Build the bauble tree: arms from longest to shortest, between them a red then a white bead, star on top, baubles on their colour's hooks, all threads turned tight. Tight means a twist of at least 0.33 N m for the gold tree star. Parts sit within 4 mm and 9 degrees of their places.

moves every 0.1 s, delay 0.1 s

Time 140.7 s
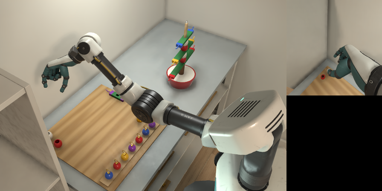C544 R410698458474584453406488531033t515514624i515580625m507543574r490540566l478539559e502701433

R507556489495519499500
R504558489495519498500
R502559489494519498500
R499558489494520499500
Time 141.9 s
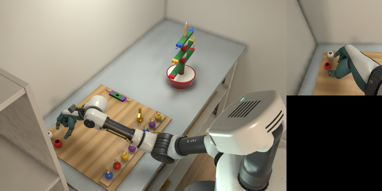C544 R408749449454579459434501575033t515514624i515580625m507543574r490540566l478539559e516736417

hold
hold
R500498499
R499497499
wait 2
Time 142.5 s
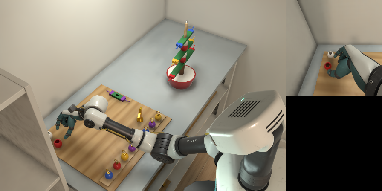C544 R407749449454579459434500575033t515514624i515580625m507543574r490540566l478539559e516735416

hold
R497502496
R493507492
R488514488501501501500
R488519488
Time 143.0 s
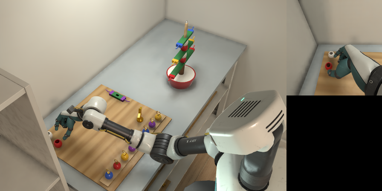C544 R405751447454579459434500575033t515514624i515580625m507543574r490540566l478539559e514735414

R491522491
R496521496
R500517498
R501512499
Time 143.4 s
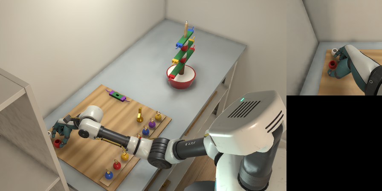C544 R402760445453579460435500576033t515514624i515580625m507543574r490540566l478539559e513736410

R501505499
hold
R501498499
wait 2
Rt500505500i500495500
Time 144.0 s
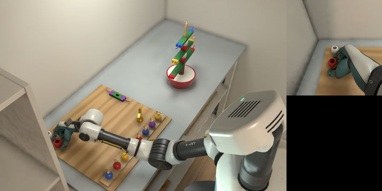C544 R402763445453579460435499576033t515514624i515580625m507543574r490540566l478539559e513736410

hold
Ri500495500
Rt500504500i500496500
Ri500496500
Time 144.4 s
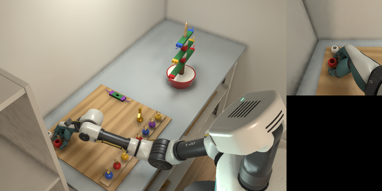C544 R402763445453579460435499576025t515519624i515575625m507543574r490540566l478539559e513736410

Rt500503500i500496500
Rt500503500i500496500
Rt499504500i500496500
Ri500496500
Rt500503500
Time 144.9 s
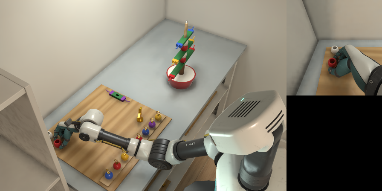C544 R402763445453579460435499576020t515522624i515571625m507543574r490540566l478539559e513736410

Rt501509498i501491498m500500498r500500498l501500498
Rt501516496i502485496m500500497r500500497
R501494499i502484496m500500497l501501497
R501486499t501517496i502483496m500500497r500500497
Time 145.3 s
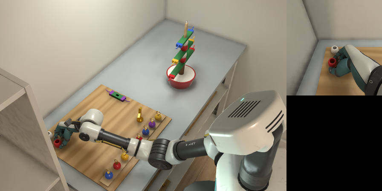C544 R402763445453579460435499576018t515524624i515569625m507543571r490540563l479539557e513736410

R501474500m500500497r500500497l501500498
R502462501m500500497l500500498
R505452503501499499500m500500497r500500497l500500498
R509446507501498498500
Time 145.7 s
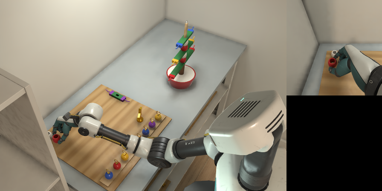C544 R402750446453579460434499576018t515523624i515569625m507543567r491540560l479540554e512734412

R512443510501497498500m500500497r500501497l500501498
R513442512501497498500
R515442511501497499500
R515442510m500501498r499501499l500501498
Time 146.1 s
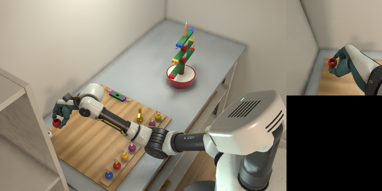C544 R407728450457581460432500573018t515523624i514569625m507543565r491541558l479541552e510728420

R516443509500497500500
R516442509499497500500
R515442508499497500500m500501499r500501499
R513441506499497501500
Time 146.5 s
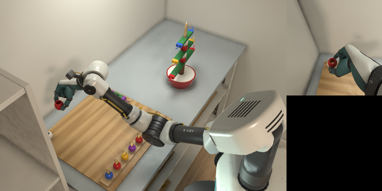C544 R413706454458580458429500571018t515523624i514569625m507544563r490542557l478542551e507718428

R510440504499497501500
R509439504499496501500
R507441503500496501500
R506442502500496501500
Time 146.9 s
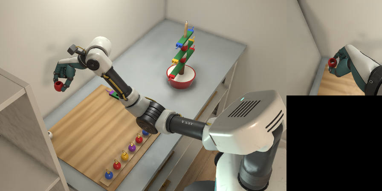C544 R417682456459579455426500567018t515523624i514569625m507545562r490542556l478542551e502703431

R504447500500497501500
R503457500500498500500
R502473499500498500500
R502489499
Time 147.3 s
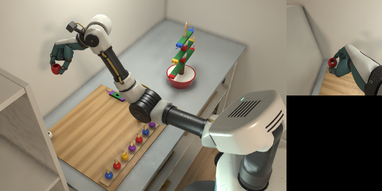C544 R418666457460579453424500565018t515523624i514569625m507545562r490542556l478542551e497689431

R502500499
hold
hold
hold
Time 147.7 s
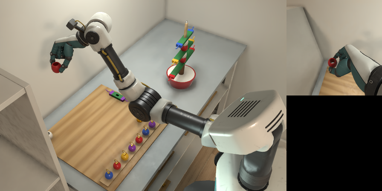C544 R418666457460579453423500564018t515523624i514569625m507545562r490542556l478542551e497690431

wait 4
R501499498
hold
hold
hold
B499498497
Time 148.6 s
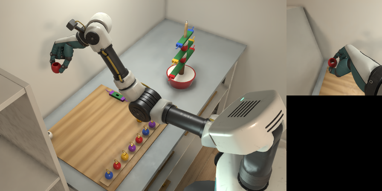C544 R418666457460579453423500564018t515523624i514569625m507545562r490542556l478542551e497690431

B497494488
B494487474
B491479459
B487472447
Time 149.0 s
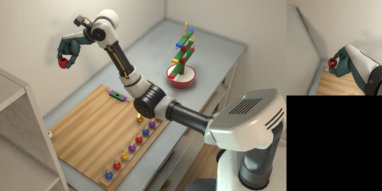C544 R429666470458579456428500569018t515523624i514569625m507545562r490542556l478542551e507690440

B484467438
B482464431
B481462424
B480461422
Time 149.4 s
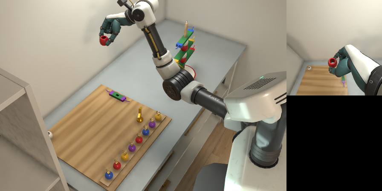C544 R469667509449579465443500582018t515523624i514569625m507545562r490542556l478542551e538690463

B480462423
B481463427
B483466433
B485470442
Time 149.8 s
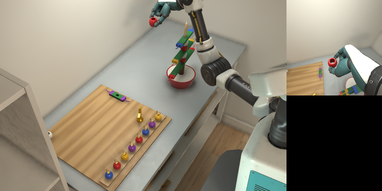C544 R518666539443579476462500592018t515523624i514569625m507545562r490542556l478542551e576690479

B488476452
B492482465
B495489478
hold
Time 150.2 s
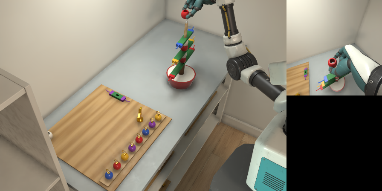C544 R546666550441579483472500596018t515523624i514569625m507545562r490542556l478542551e597690485

hold
hold
hold
R504498500
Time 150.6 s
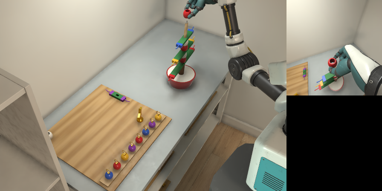C544 R545666550441579483472500596018t515523624i514569625m507545562r490542556l478542551e597690485

hold
hold
hold
hold
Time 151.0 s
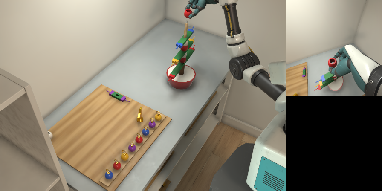C544 R546666550441579483472500596018t515523624i514569625m507545562r490542556l478542551e598690485

hold
hold
R501505499
R500512500501500501500
R500516501
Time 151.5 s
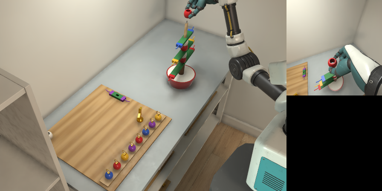C544 R546668551441579483472500596018t515523624i514569625m507545562r490542556l478542551e599692485

R500515500
R500510499
R500507498
R500504498
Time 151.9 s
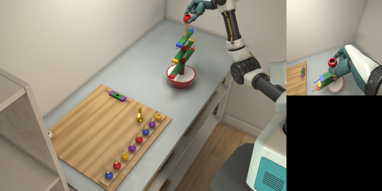C544 R546674551440578484472499596018t515523624i514569625m507545562r490542556l478542551e601697484

R500503498
R500503498
R500503498
R500502498
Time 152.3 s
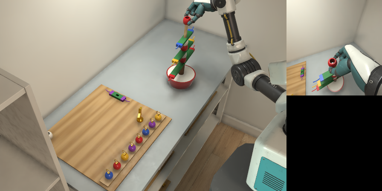C544 R546676551440579484472499596018t515523624i514569625m507545562r490542556l478542551e602699484

hold
hold
hold
R500503499t500514497i502486496r500501499
R500510499t500512498i502488497
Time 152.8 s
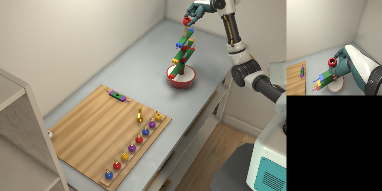C544 R546677551440578484472499596018t515523624i514569625m507545562r490542556l478542551e602699484

R500520499t500510498i502489497
R501526498t500510498i502491498
R501528498t501509498
R500525498i501492498
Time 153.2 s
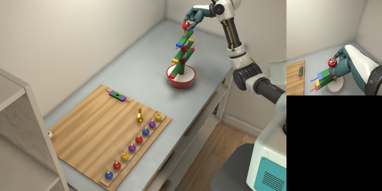C544 R546686551440579484472499596019t515523624i515569625m507545562r490543556l478542551e606707483

R500519498t501508499
R500512498i501493499m500500501
Rr500500501
R500501499l500500501
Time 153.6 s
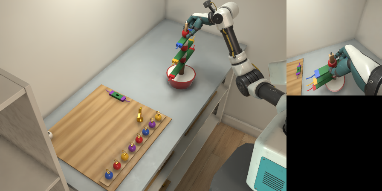C544 R546693551440579484472499596020t515523625i515569625m507545563r490543556l478542551e609711482

R500498499
hold
Rt500507498
Rt500504499i500496499
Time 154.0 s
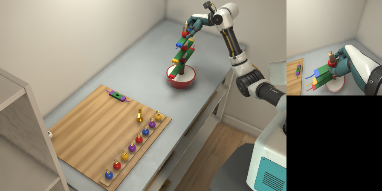C544 R546693551440579484472499596019t515523625i515570625m507545563r490543557l478542551e609711482

Rt500501500i500500501
Rt500498500i500502500
Rt500496500i500504500
Rt500491500i500510499m500499503r500499502l500500501
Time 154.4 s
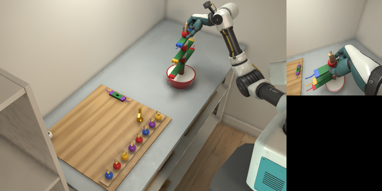C544 R546693551440579484472499596022t515521624i515571626m507545563r490543557l478542551e609711482

Rm500499506r500498503l501498503
Rt500495500i500505500r500499503l500499503
Rm499500506r500498507l501498505
Rm499500505
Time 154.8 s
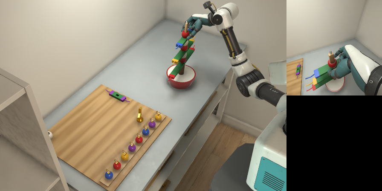C544 R546693551440579484472499596033t515514624i515580625m507544569r490541560l478540554e609711482

Rl501499504
R503496499m500500502
R507492500m500500501r500500501
R514487502l500500501
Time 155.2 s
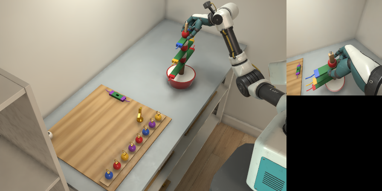C544 R547693552440579484472499596033t515513624i515580626m506544573r490540565l479539559e609710482

R520482504
R522477505501502499500
R518472504502504497500
R510467501502505496500
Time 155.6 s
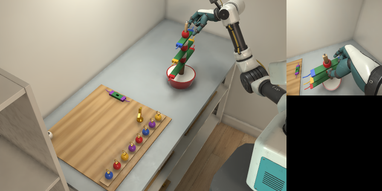C544 R554686554441579485474498596033t515513624i515580626m506544574r490540566l479539559e613705485

R503464498501505497500
R500467497500503498500
R499475497
R499485498
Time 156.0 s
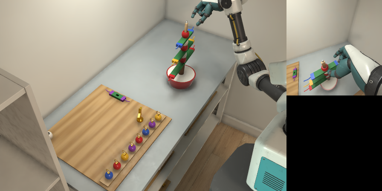C544 R556674554443581489479498598034t515513624i515580626m506544574r490540566l479539559e606696486

R499493498
hold
hold
B500500501
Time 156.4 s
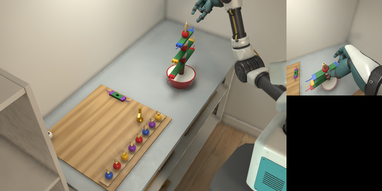C544 R556672554443581489479499598034t515513624i515580626m506544574r490540566l479539559e605695486

B503505507
B507513519
B512523534
R494498496500500499500 B516532548
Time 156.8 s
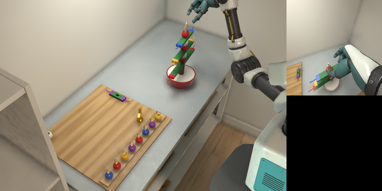C544 R542672550443581486474499597033t515513624i515580626m506544574r490540566l479539559e593695484

B519540559
B521546567
B523550574
B524552577
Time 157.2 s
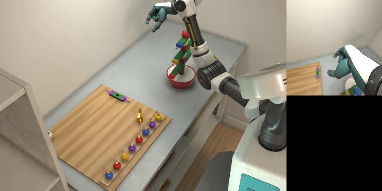C544 R490672527448582476456499590034t515513624i515580626m506544574r490540566l479539559e553695472

B524552578
B523550575
B522546569
B519541561
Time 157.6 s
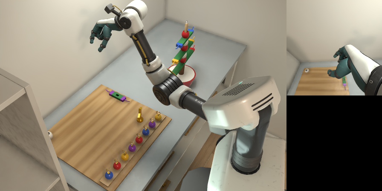C544 R436672489454582465438499578034t515513624i515580626m506544574r490540566l479539559e511695450

B516534550
B512524537
B508515524
hold
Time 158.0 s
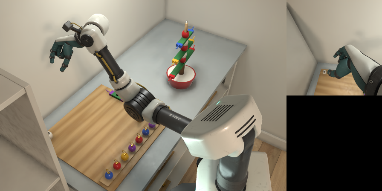C544 R412671464459582460429499571034t515513624i515580626m506544574r490540566l479539559e491695434

hold
R502498500
hold
hold
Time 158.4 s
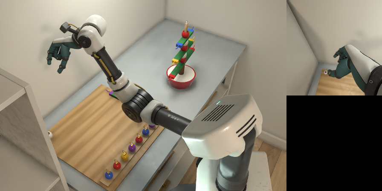C544 R413672465458582460429499571034t515513624i515580626m506544574r490540566l479539559e490695434

hold
hold
hold
R501499499
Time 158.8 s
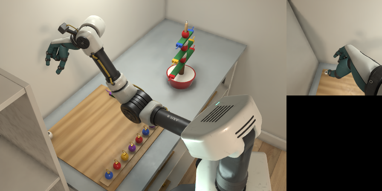C544 R412672464459582460429499571034t515513624i515580626m506544574r490540566l479539559e490695434

R499504498499501501500
R495512497499502501500
R490524497499503501500
R486534497499502501500
